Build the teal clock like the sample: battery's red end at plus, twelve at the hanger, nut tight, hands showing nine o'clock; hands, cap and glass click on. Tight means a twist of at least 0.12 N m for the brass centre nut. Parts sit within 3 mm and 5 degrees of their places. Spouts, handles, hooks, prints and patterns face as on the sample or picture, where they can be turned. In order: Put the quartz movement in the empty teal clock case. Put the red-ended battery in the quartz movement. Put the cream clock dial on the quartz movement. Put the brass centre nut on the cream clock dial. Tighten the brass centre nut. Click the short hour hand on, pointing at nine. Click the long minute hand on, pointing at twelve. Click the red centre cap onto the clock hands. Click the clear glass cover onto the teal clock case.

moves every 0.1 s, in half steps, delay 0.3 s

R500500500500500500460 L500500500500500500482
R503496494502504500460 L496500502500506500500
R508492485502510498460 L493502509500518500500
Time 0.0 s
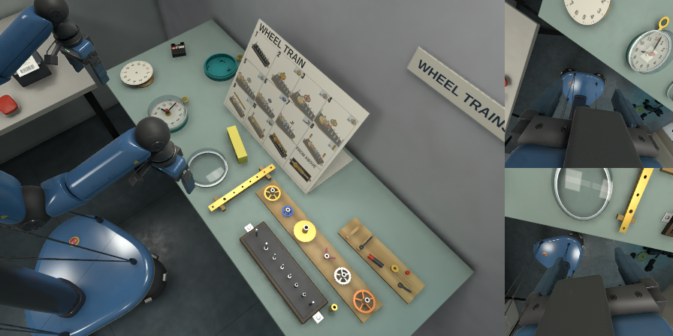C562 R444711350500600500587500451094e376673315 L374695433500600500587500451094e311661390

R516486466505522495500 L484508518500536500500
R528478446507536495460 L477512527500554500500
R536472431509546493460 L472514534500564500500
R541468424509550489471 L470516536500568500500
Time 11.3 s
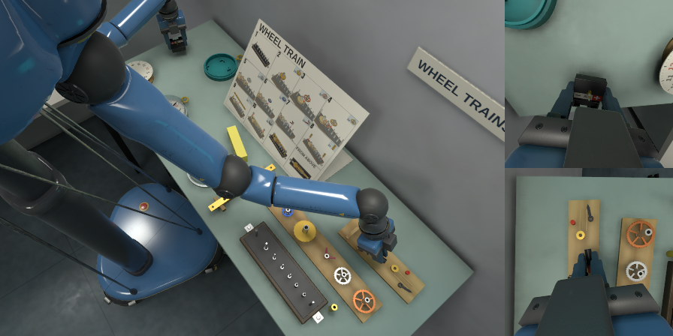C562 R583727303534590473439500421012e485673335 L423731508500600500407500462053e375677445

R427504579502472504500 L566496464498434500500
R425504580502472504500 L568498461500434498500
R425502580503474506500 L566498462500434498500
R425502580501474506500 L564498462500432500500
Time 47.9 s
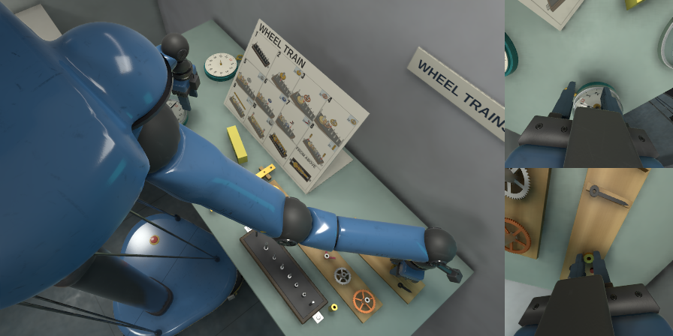C562 R596737297500600500534500594019e517668306 L445724430500600500472500404050e385686381

R431472559
R419490566
R418496569
R418500569500494502500
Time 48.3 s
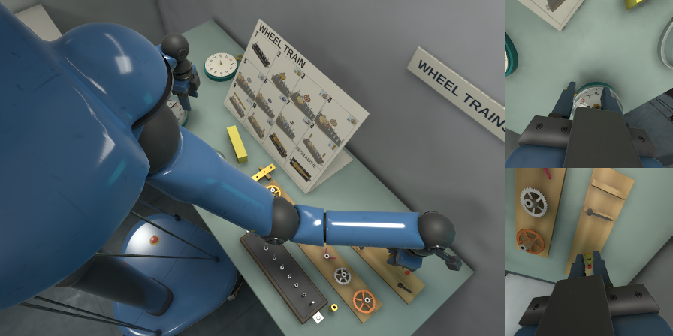C562 R589725303501600500534500594019e511673309 L445724430500600500472500404050e385686381

R418502570500488502500
R418502570500482502500
R418500570500476502500
R418500570500474502500
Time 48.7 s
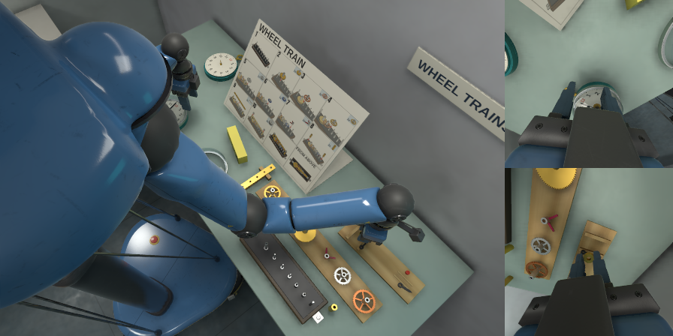C562 R571724318501600500531500595019e495682314 L445724430500600500472500404050e385686381

R418500570502474500500
R420500570502474500500
R420500570500474502500
R420502570500474502500
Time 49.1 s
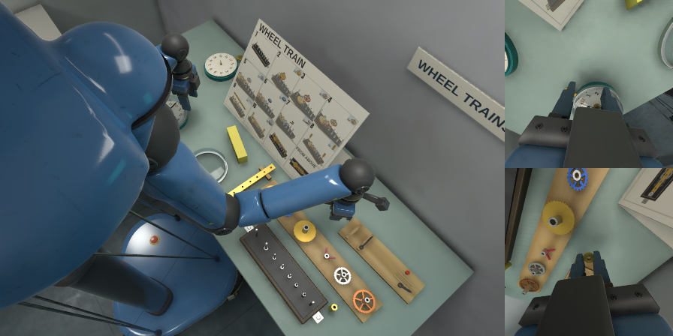C562 R553724333500600499514501599019e480687317 L445724430500600500472500404050e385686381

R420502570502476502500
R420500570502476502500
R420500570500474500500
R420500572500474500500
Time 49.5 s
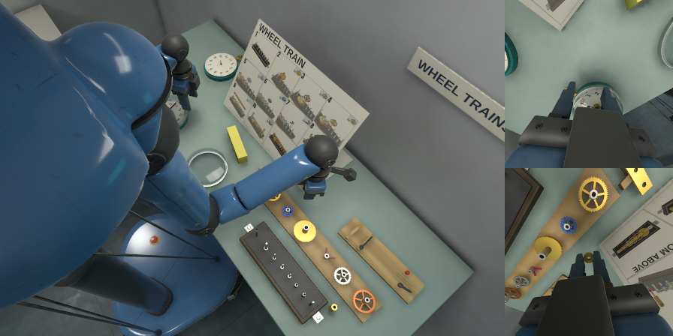C562 R536724349500600499494501600019e468689317 L445724430500600500472500404050e385686381

R420500570502474502500
R420500570502474502500
R420500570500476502500
R422500570500476502500
